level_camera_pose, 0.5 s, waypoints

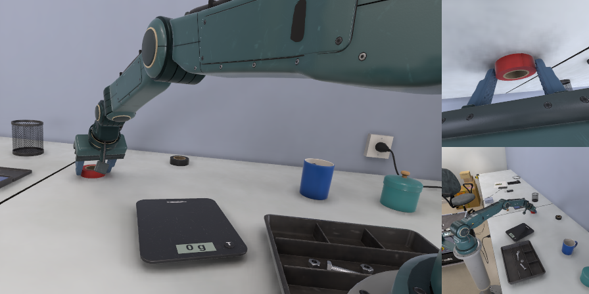R -310 254 739, -38 77 52, -81 0 -59, 63. Camera 273, 2 21 98, 99 -11 0
R422564435462577552419500441063

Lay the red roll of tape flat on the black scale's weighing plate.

R423557434462576552419500442050
